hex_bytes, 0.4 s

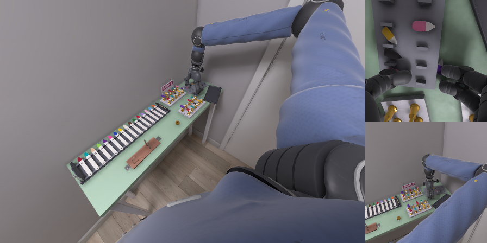R 69 558 771, -7 100 7, 60 10 -79, 46, tips 0 -35 159, 15 34 160, -15 33 160. Base. Camera 570, 0 77 64, 100 0 0

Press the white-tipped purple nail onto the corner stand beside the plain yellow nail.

8007B47F5800800800B1D800800800800800800800800800800800800
